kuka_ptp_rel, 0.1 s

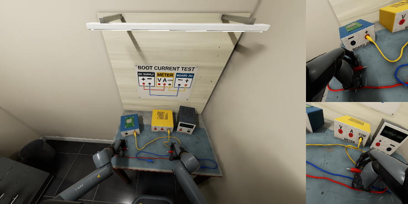R joints -20 14 -32 105 -11 -41 50, 419 -107 -1, 3 31 -95, 99 -14 -1, 8, tips 18 29 107, 25 63 109, 6 43 74, -13 40 67. L joints -16 46 -38 106 -9 -34 83, 418 233 -1, 7 -31 -95, -96 -27 2, 8, tips 17 -29 107, 25 -64 109, 6 -44 74, -13 -41 67. Torso joints 784. Base. Camera 132 6 744, 73 5 -68, 7 -100 0

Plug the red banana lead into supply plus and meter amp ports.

R: PTP_REL {A1 -0.05, A2 -0.03, A3 -0.03, A4 0.06, A5 -0.09, A6 -0.03, A7 0.01}
R: GRIP(8.2)
L: PTP_REL {A1 -0.08, A2 0.02, A3 0.07, A4 0.05, A5 0.01, A6 0.05, A7 -0.04}
L: GRIP(8.0)
